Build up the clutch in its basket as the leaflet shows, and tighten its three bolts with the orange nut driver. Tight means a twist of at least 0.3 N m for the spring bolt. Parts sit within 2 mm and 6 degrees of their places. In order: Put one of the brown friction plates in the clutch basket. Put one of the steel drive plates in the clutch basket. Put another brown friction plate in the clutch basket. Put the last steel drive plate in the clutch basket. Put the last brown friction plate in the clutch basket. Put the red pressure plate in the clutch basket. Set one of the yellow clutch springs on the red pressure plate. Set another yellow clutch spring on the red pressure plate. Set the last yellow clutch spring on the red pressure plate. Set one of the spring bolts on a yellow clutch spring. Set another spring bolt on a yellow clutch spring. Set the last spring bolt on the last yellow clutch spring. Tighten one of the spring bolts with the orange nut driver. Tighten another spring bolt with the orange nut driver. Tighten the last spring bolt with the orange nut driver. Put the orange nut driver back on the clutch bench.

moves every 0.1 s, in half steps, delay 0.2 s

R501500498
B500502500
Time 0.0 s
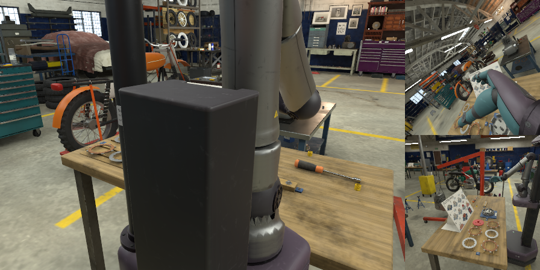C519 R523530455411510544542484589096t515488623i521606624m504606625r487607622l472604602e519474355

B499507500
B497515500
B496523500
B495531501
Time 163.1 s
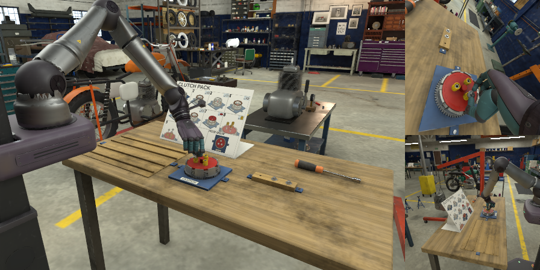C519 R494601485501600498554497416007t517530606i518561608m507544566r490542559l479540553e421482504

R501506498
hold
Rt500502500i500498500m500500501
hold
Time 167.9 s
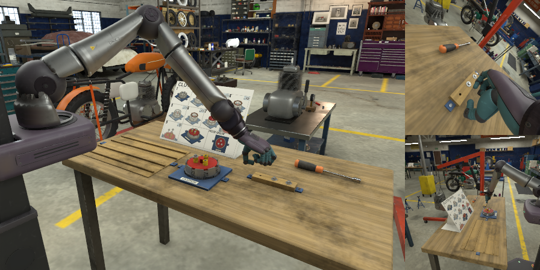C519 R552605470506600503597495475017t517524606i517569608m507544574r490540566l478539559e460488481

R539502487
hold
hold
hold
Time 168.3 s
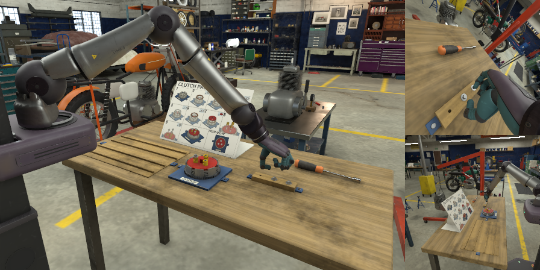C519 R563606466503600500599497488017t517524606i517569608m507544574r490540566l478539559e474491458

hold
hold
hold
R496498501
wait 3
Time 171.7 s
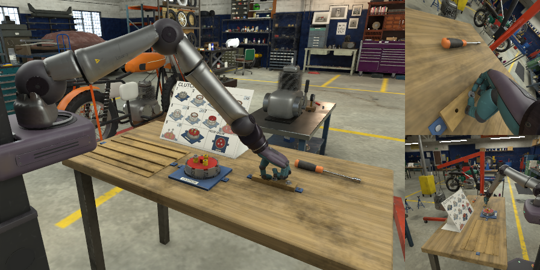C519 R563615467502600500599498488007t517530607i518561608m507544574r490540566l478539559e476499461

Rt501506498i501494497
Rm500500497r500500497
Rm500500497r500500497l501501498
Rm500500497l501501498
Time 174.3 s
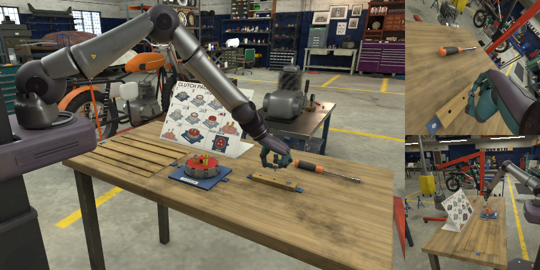C519 R563605467502600500599498488007t518531607i518561608m507544566r490542559l479540554e474490457

R416470517
R382454524
R354442528
R337436529t499501498m500500501
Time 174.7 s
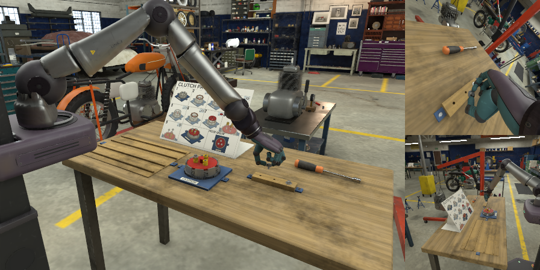C519 R556602469502600500599498488007t518531607i518561608m507544566r490542559l479540554e470486462

R328444531t499502498i500496498
R326462530t500503498i500495498m500500499r500501499l500501499
R333494530m500501498r500501498
R348522526t500504498i501494497m500500497l500501498e361532611
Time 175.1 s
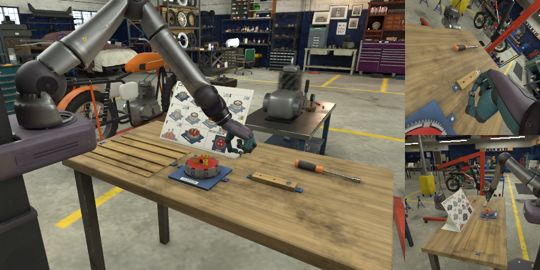C519 R531593474503600500599497488007t517531606i518561608m507544567r490542559l479540553e450475480

R384538520t500504497i501493496m500501498r500501498e390552597
R419540512498500499500e422556573
R455528505t500502498i501495497e456538543
R477516501t500501499i501497498m500500501r500500501
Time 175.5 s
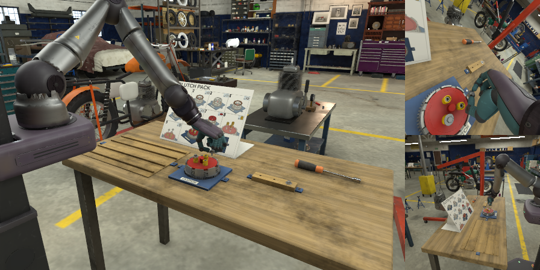C519 R508596479503600500599497488007t517531606i518562608m507545564r490543556l478542551e428477498

Rm500499502r500499502l501499501
Rm500499502l501499502
Rm500499502r500499502
hold
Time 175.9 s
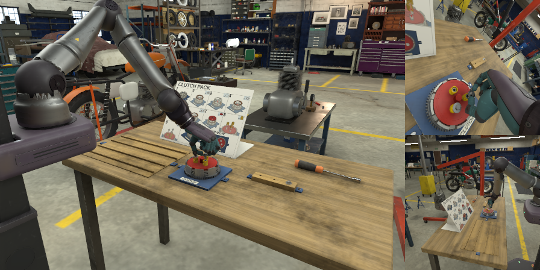C519 R504599480503600499599497488007t517531607i518562608m507545565r490542558l479541552e422482504

hold
hold
R503500497
hold
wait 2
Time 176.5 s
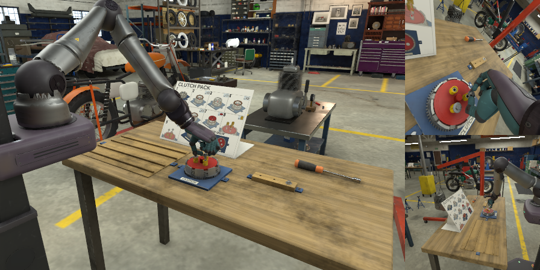C519 R504599480503600499599497488007t517531607i518562608m507544566r490542559l479541553e422482504

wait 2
R499504498
R499506498
R497510497
R499510498
R499512498
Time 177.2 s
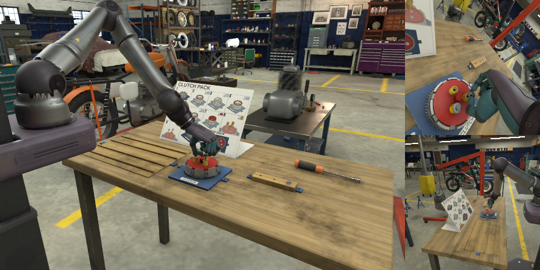C519 R504600480503600499599497488007t517531607i518562608m507544566r490542559l479541553e422483504

R499510498
R499510498
R499508498
hold
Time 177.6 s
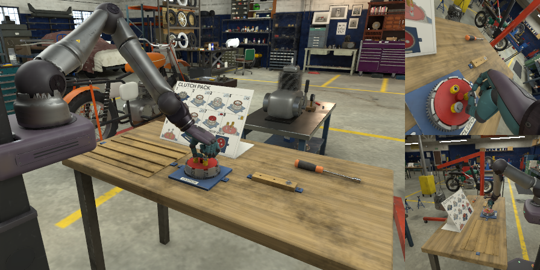C519 R504602480503600499599497488007t517531607i518562608m507544566r490542559l479541553e422485505

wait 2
Rt500500499i500498499
Rt500500501i500499500
Rt500498500i500502500
Rt500495502i500505500
Rt499495500i499507500m500500502r500500502l500500501
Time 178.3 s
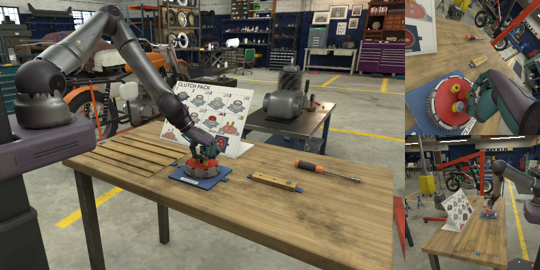C519 R504603480503600499599497488007t517531607i518562608m507544566r490542559l479541553e422486506

Rm500500505r500499504l500500503
Rt500499499m500500506r500499505
Rm500500505r500498503l500500503
R501498498r500500502
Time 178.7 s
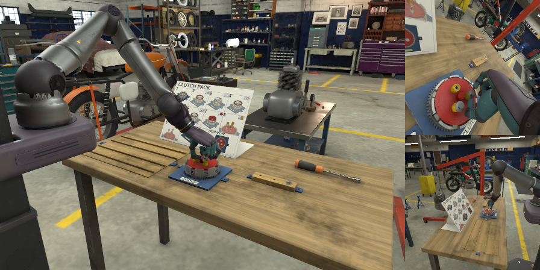C519 R504603480503600499599497488015t517526607i517568608m507544570r490541562l478541555e422486506

R501496498r500500502l500500502
R501488498m500500501
R501478498l500499501
R499468498l501499501
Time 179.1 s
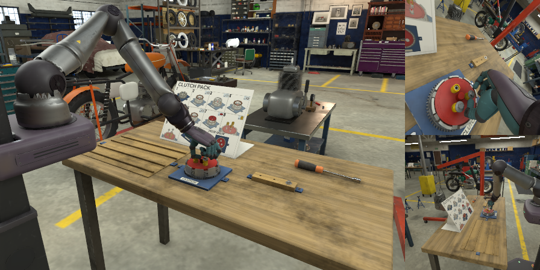C519 R504603480503600499599497488015t517526607i517569608m507544573r490540565l478540558e422486506

R499456498
R501454498
R501458498
R501470498
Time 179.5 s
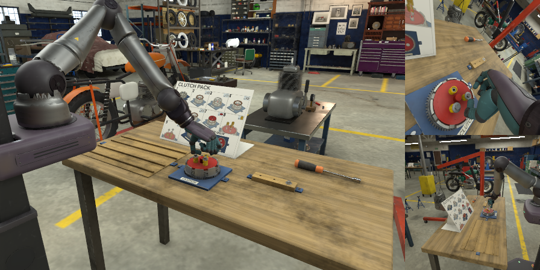C519 R504597480503600499599497488016t517526607i517569608m507544574r490540566l479540559e422481503

hold
hold
hold
hold
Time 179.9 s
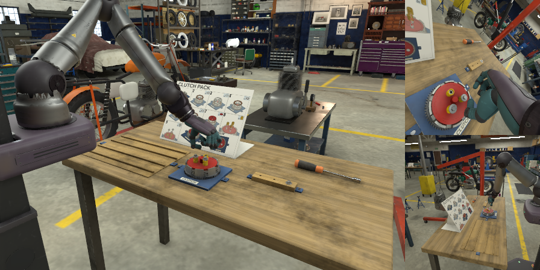C519 R504593480503600499599497488016t517526607i517569608m507544574r490540566l479540559e421475499

R517494492502504501500t500499500i500501500
R537490486503508497500
R574486474508514488500t500499500
R606490465511520476500
R631498458517524463500e531624565
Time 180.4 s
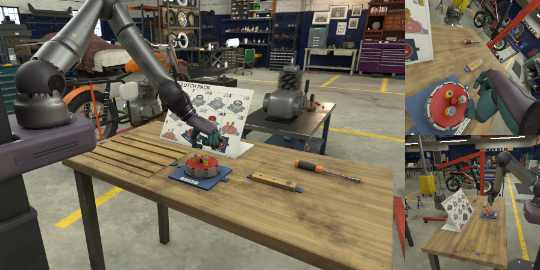C519 R506592479503600500599497486016t517525606i517569608m507544574r490540566l479540559e423474497

R645508455520526454500e531672580
R652520457516526461500
R654530460509526478500
R643542461501526504500
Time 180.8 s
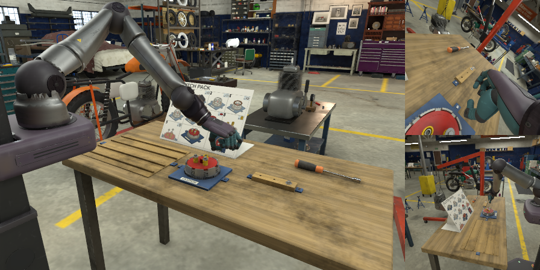C519 R525592473519598506595483474017t517525606i517570608m507544574r490540566l479540559e430488504

R632546462495524524500
R627540467492522535500
R632532468492522535500
R635526467494522534500
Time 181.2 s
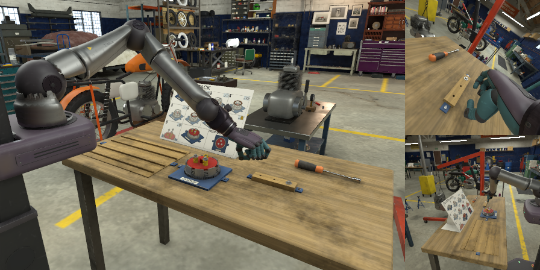C519 R548599467523597504590481460017t517525606i517570608m507544574r490540566l479540559e448496497

R614520467497520524500
R584516471500516515500
R547508483
hold
